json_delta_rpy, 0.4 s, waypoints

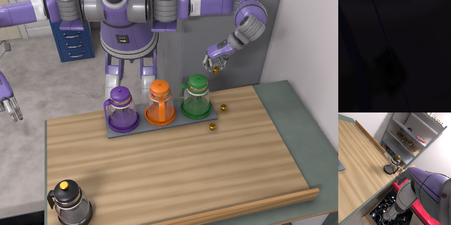R 533 -298 253, 0 -1 -100, 82 58 0, 87, tips 15 -4 125, 24 97 126, 6 98 125, -10 40 66. L 268 390 223, -1 1 -100, 0 100 1, 19, tips 16 -28 124, 23 -62 125, 6 -63 125, -10 -43 56. Base. Camera 1325 257 1125, -67 -3 -74, -4 100 0

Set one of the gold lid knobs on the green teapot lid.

{"right": {"position": {"x": 0.0, "y": -0.1, "z": 0.0}, "thumb": {"thumb_x": 0.1, "thumb_y": -0.2, "thumb_z": -0.1}, "index": {"index_x": 0.0, "index_y": 0.1, "index_z": 0.0}, "middle": {"middle_x": 0.0, "middle_y": 0.2, "middle_z": 0.0}, "ring": {"ring_x": -0.1, "ring_y": 0.5, "ring_z": -0.4}}, "left": {"position": {"x": 26.7, "y": -57.9, "z": 29.4}, "rotation": {"roll": -0.6, "pitch": 0.1, "yaw": 22.6}, "grip": 0.04, "thumb": {"thumb_x": 1.5, "thumb_y": -12.0, "thumb_z": -3.0}, "index": {"index_x": -0.9, "index_y": 5.0, "index_z": -1.4}, "middle": {"middle_x": -0.4, "middle_y": 6.5, "middle_z": -2.8}, "ring": {"ring_x": 0.0, "ring_y": 0.6, "ring_z": 0.5}}, "base": {"forward": 0.0, "left": -0.1, "turn_left": 0.0}}
